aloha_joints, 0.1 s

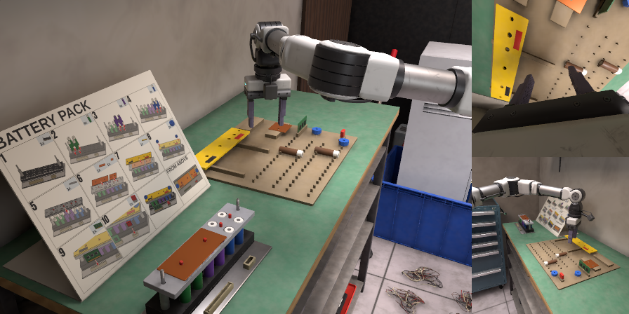R joints -31 100 94 90 80 86 0, 781 -142 95, 0 -1 -100, -86 -52 0, 68. Torso joints 614. Base. Camera 445 924 557, 33 -83 -45, -93 -37 0
[-0.533, 1.751, 1.640, 1.571, 1.390, 1.493, 0.002, 0.62, 0.614, 0.000, 0.000, 0.000]

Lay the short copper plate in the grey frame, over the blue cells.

[-0.369, 1.727, 1.645, 1.481, 1.410, 1.501, 0.237, 0.62, 0.614, 0.000, 0.000, 0.000]
